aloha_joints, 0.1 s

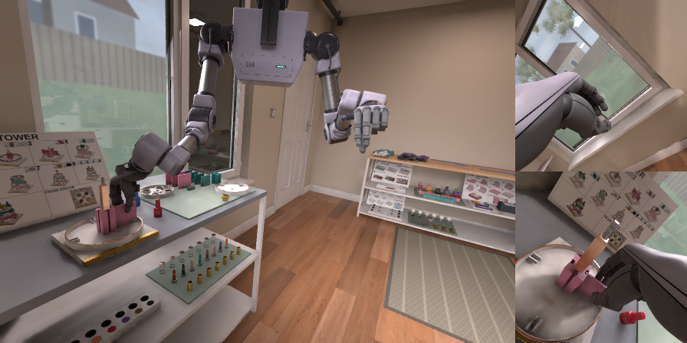R joints 18 1 58 -35 -94 119, 443 -387 82, 0 -4 -100, -44 -90 4, 19, tips 15 30 125, 22 64 125, 5 63 125, -11 40 66, -27 38 59. L joints -9 18 128 31 -47 -20, 502 260 332, 56 -10 -82, -72 42 -55, 16, tips 15 -31 125, 22 -62 125, 5 -62 125, -11 -40 66, -27 -38 60. Torso joints 667. Base. Camera 1096 26 390, -97 -3 -24, -5 100 8
[-0.149, 0.308, 2.231, 0.534, -0.823, -0.351, 0.16, 0.015, -0.031, 0.125, 0.022, -0.062, 0.125, 0.005, -0.062, 0.125, -0.011, -0.040, 0.066, -0.027, -0.038, 0.060, 0.313, 0.010, 1.014, -0.603, -1.639, 2.078, 0.20, 0.015, 0.030, 0.125, 0.022, 0.064, 0.125, 0.005, 0.063, 0.125, -0.011, 0.040, 0.066, -0.027, 0.038, 0.059, 0.667, 0.000, 0.000, 0.000]

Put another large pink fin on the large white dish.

[-0.149, 0.308, 2.231, 0.534, -0.823, -0.351, 0.16, 0.015, -0.031, 0.125, 0.022, -0.063, 0.125, 0.005, -0.062, 0.125, -0.012, -0.040, 0.066, -0.027, -0.038, 0.060, 0.291, 0.010, 1.121, -0.607, -1.709, 2.030, 0.20, 0.015, 0.030, 0.125, 0.022, 0.064, 0.125, 0.005, 0.063, 0.125, -0.011, 0.040, 0.066, -0.028, 0.038, 0.059, 0.667, 0.000, 0.000, -0.001]
